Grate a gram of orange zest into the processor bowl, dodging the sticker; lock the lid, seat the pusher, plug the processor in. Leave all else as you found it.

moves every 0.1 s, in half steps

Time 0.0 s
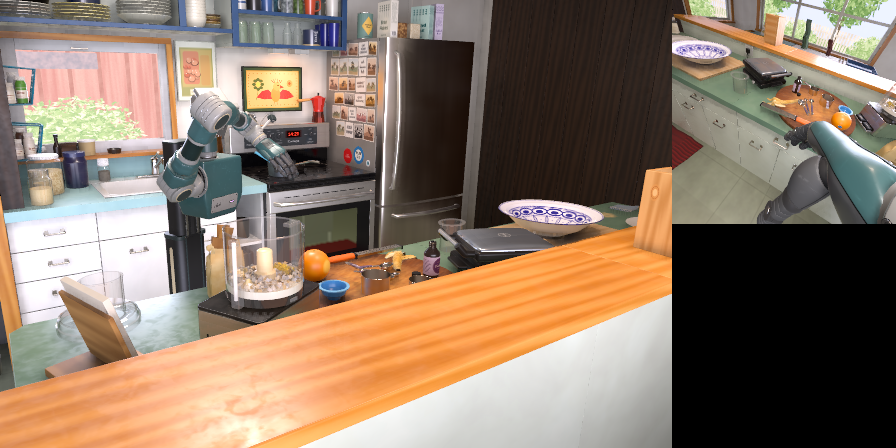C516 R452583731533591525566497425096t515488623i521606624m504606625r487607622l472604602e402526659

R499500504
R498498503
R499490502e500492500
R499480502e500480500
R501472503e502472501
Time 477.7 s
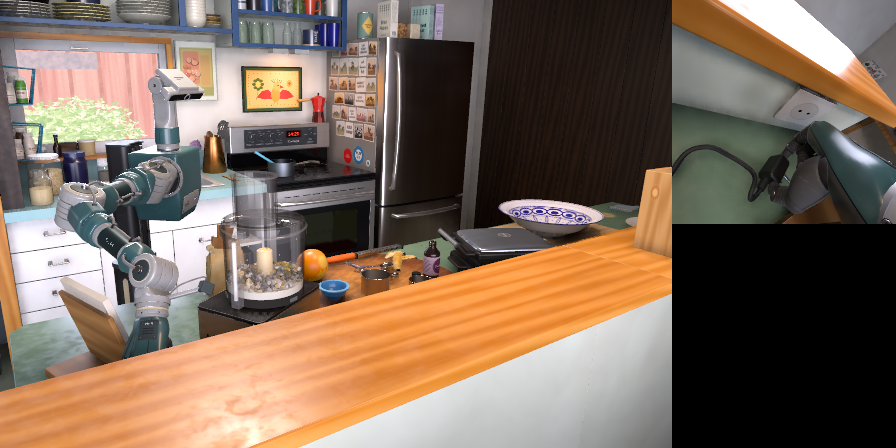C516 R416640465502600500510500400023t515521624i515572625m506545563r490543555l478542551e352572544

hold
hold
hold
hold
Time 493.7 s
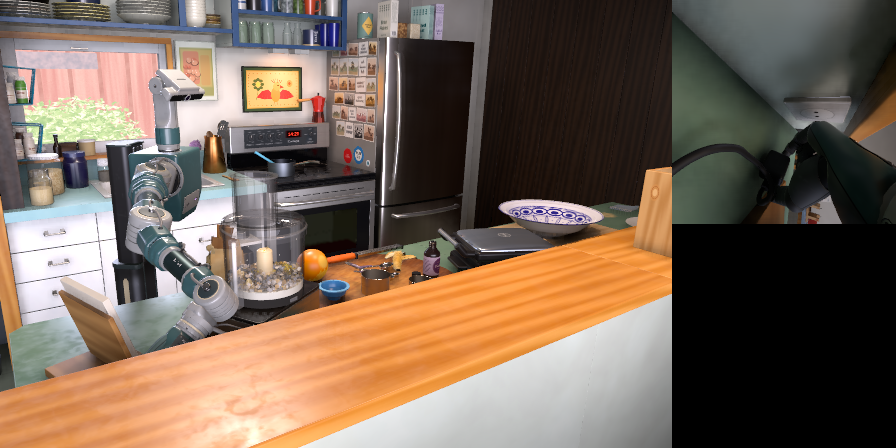C516 R409641461432573500501500400023t515519625i514571625m506544564r490543557l478541552e388586548

hold
hold
hold
hold
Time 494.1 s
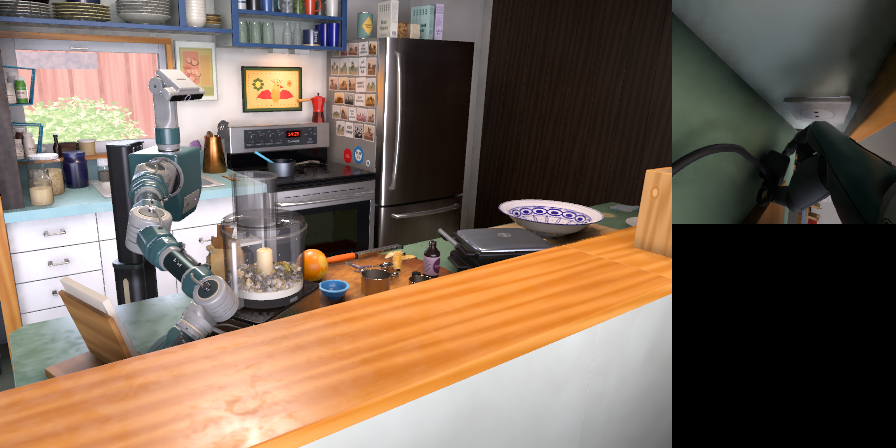C516 R409641461432573500501500400023t515519625i514571625m506544564r490543557l478541552e388586548

hold
hold
hold
hold
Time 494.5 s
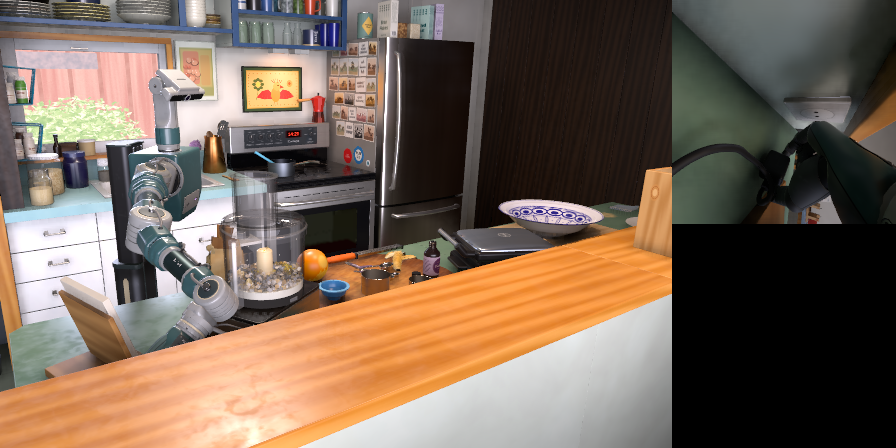C516 R409641461432573500501500400023t515519625i514571625m506544564r490543557l478541552e388586548

hold
hold
hold
hold
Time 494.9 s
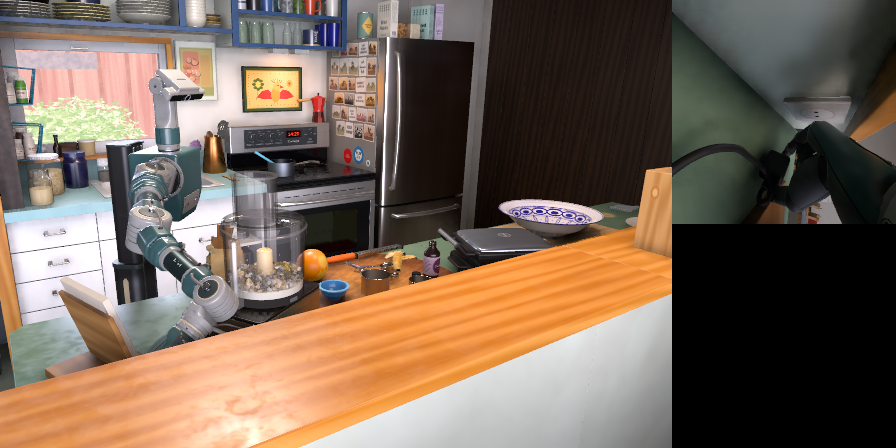C516 R409641461432573500501500400023t515519625i514571625m506544564r490543557l478541552e388586548

hold
hold
hold
hold
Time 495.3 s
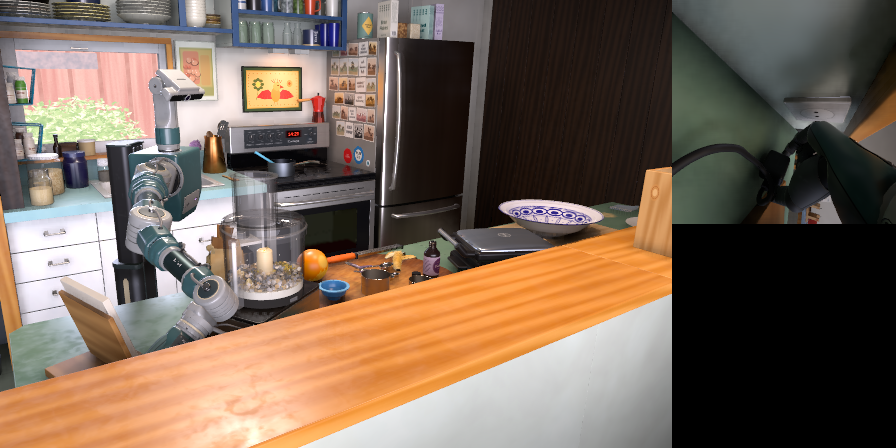C516 R409641461432573500501500400023t515519625i514571625m506544564r490543557l478541552e388586548

hold
hold
hold
hold
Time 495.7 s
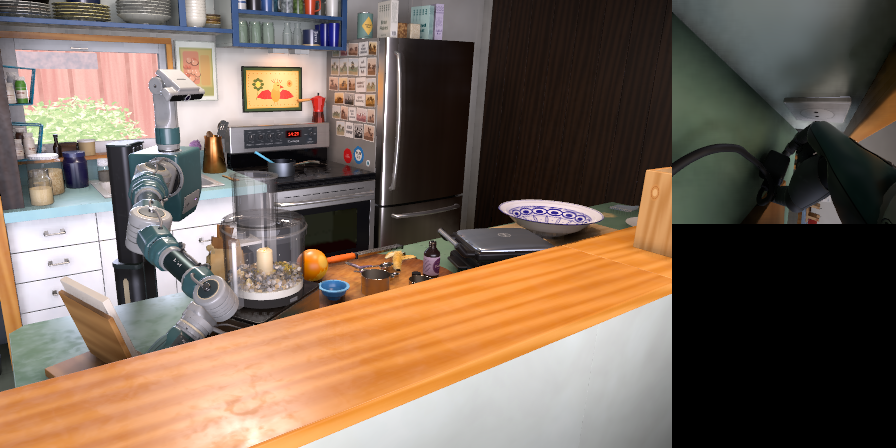C516 R409641461432573500501500400023t515519625i514571625m506544564r490543557l478541552e388586548

hold
hold
hold
hold
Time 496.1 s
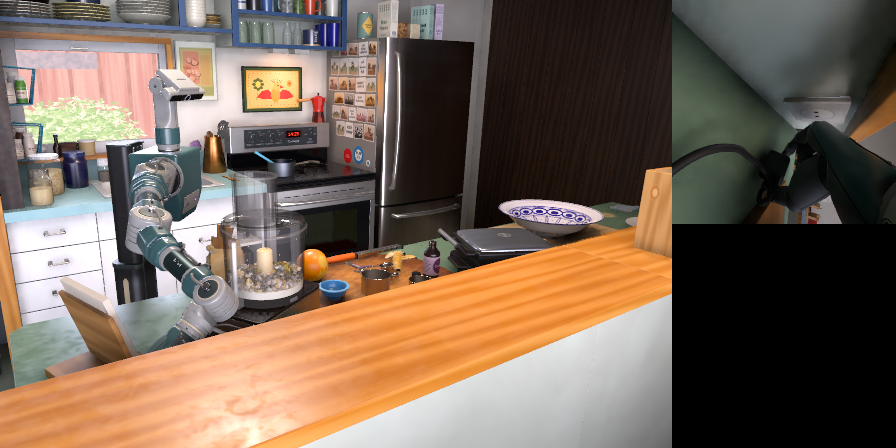C516 R409641461432573500501500400023t515519625i514571625m506544564r490543557l478541552e388586548

hold
hold
hold
hold
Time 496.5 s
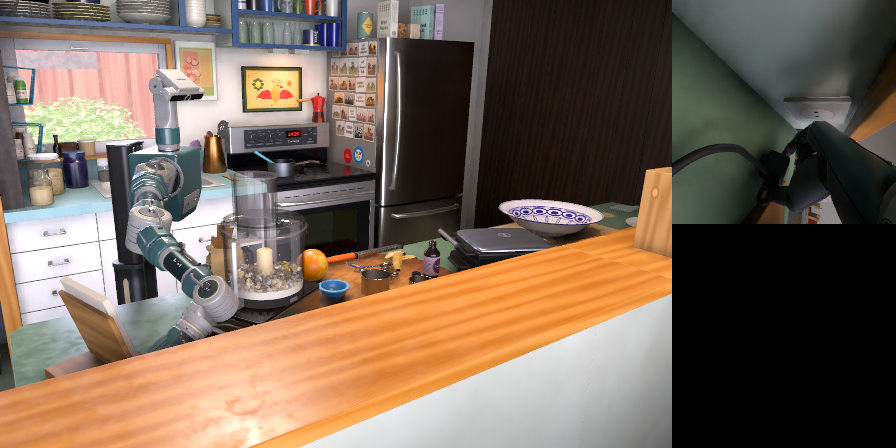C516 R409641461432573500501500400023t515519625i514571625m506544564r490543557l478541552e388586548

hold
hold
hold
hold
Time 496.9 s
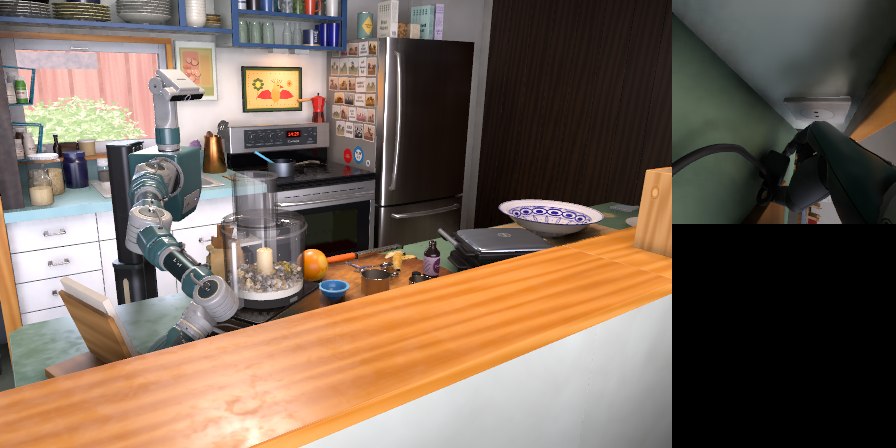C516 R409641461432573500501500400023t515519625i514571625m506544564r490543557l478541552e388586548

Rt500507499
hold
hold
hold
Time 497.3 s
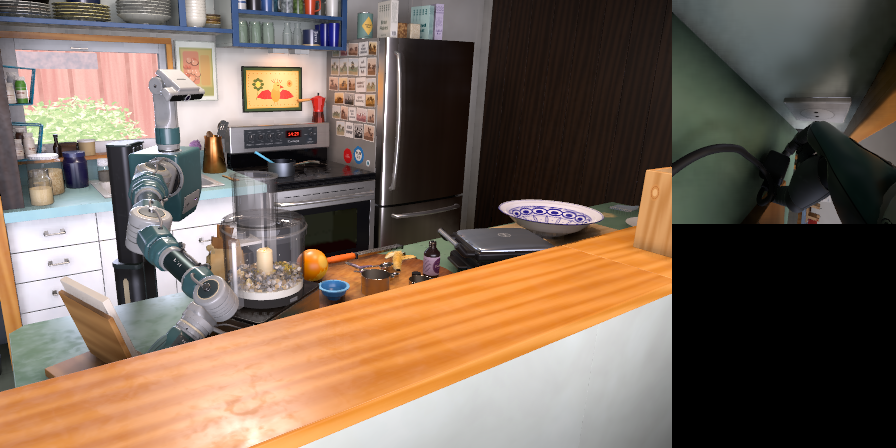C516 R409641461432573500501500400023t515519625i514571625m506544564r490543557l478541552e388586548

hold
hold
hold
hold
